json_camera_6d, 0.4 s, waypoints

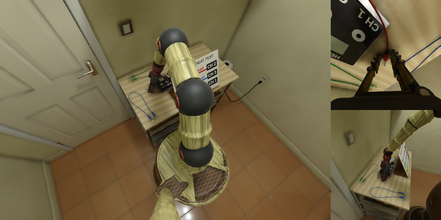R -116 -173 1126, -28 53 80, -17 79 -58, 31. Base. Camera 957, 0 -44 -90
{"arm": {"position": [-0.116, -0.173, 1.126], "rotation": [0.943, 0.304, 0.134, -0.173, 0.794, -0.583], "gripper": 0.031}, "base": [0.000, 0.000, 0.000]}

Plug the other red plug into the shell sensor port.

{"arm": {"position": [-0.116, -0.168, 1.129], "rotation": [0.942, 0.310, 0.129, -0.180, 0.790, -0.587], "gripper": 0.000}, "base": [0.000, 0.000, 0.000]}
